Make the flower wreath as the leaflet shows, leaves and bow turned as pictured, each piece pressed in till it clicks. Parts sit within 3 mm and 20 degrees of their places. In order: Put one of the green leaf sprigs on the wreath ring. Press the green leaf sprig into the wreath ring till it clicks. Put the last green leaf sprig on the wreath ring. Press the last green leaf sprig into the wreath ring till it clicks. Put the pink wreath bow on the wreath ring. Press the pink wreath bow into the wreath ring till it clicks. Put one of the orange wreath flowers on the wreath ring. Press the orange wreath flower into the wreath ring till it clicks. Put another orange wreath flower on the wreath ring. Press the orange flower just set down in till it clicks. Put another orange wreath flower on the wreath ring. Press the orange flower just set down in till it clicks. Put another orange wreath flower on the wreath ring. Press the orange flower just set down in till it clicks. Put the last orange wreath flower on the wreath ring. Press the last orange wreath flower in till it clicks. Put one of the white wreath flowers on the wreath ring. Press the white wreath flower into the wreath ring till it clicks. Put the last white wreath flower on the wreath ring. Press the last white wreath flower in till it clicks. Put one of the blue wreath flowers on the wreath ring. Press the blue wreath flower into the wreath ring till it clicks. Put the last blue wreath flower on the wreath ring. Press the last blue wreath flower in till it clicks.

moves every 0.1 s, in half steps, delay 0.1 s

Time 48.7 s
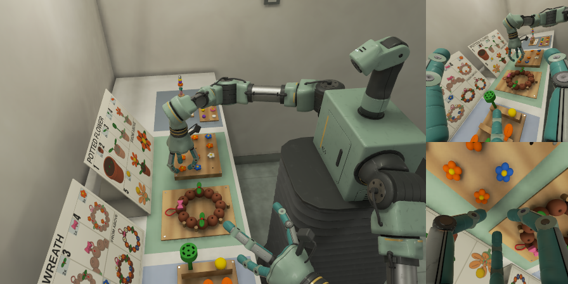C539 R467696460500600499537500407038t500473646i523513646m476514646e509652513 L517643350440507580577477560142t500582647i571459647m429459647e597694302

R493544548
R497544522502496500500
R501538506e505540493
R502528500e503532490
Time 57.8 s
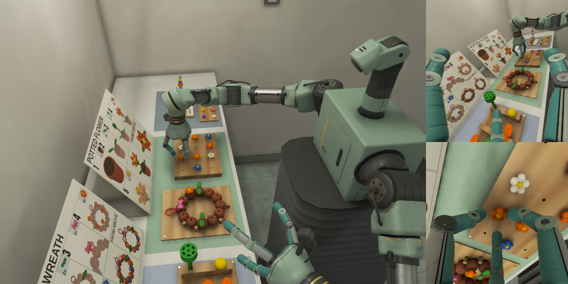C539 R463703483500600500599500510038t500473647i523513647m476514646e516663525 L517643350440507580577477560142t500582647i571459647m429459647e597694303

R502526500
R502514500
hold
hold
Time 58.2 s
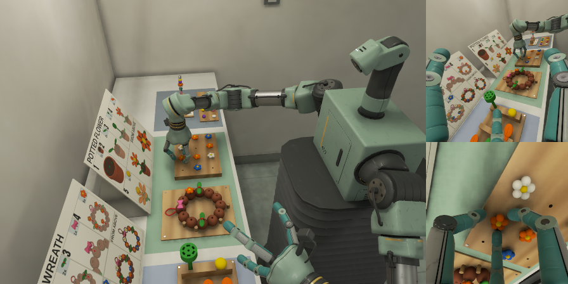C539 R463708483500600500599500510038t500473647i523513647m476514646e517667524 L517643350440507580577477560142t500582647i571459647m429459647e597694302

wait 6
R500500500t500505500i496497500m504498500
R500502500
Rt500505500i495498500m504498500
Rt500505500i495498500m504498500
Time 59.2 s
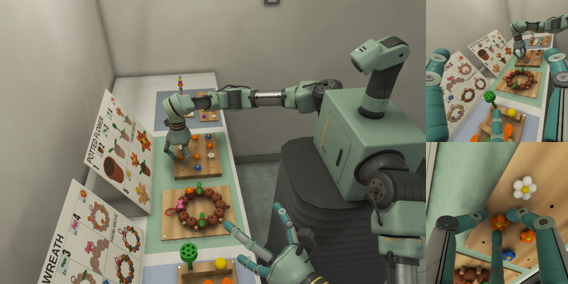C539 R463708483500600500599500510032t500476647i521512647m478513646e517668524 L517643350440507580577477560142t500582647i571459647m429459647e597694302

Rt500505500i495498500m504498500
Rt500505500i495497500m504498500
Rt500505500i500500499m499500500
Rt500502499i496498498m503498499
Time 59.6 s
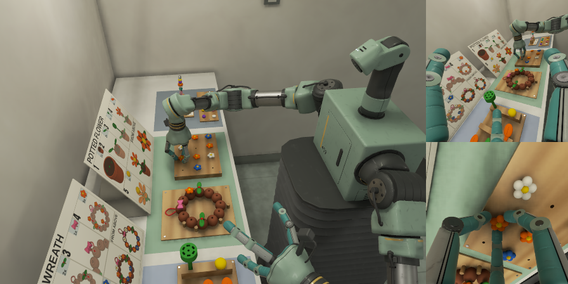C539 R463708483500600501599500510024t500482647i518510647m481511647e517667524 L517643350440507580577477560142t500582647i571459647m429459647e597694303

R502494500t500505497i492496496m508496496
R502486500i492495497
R502476502t500503498i494496497m506497497e495492495
R502470502i494497498
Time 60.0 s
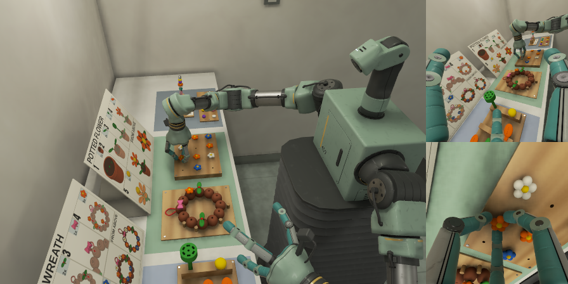C539 R463707483500600500599500510022t500483646i517510646m482511646e517667524 L517643350440507580577477560142t500582647i571459647m429459647e597694303

R502458500
R503446496m505497498
R508442471
R514446441
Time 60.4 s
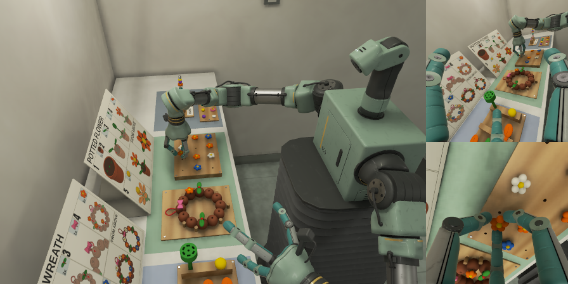C539 R463700482500600500599500510022t500482646i517509647m482510646e515662524 L517643350440507580577477560142t500582647i571459647m429459647e597694302

R518464410
R523482392
R524496382
R524496380498500500500e475502416
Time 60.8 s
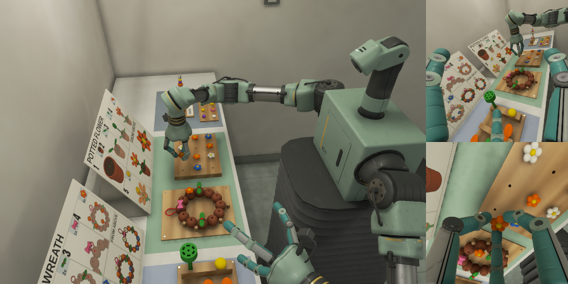C539 R466694468500600501599500510022t500482646i517509647m482510646e511655517 L517643350440507580577477560142t500582647i571459647m429459647e597694302

R524498382
R526498384
R526498384
R524496384
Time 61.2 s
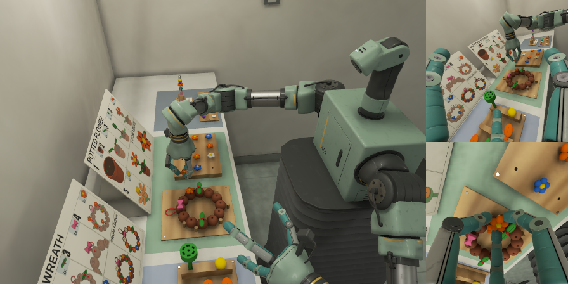C539 R470694442500600500599500510022t500482646i517509647m482510646e506654497 L517643350440507580577477560142t500582647i571459647m429459647e597694302

R524496382t500504499m507498498
R524498384e500498395
R523498390e506502396
R521500402e510504400
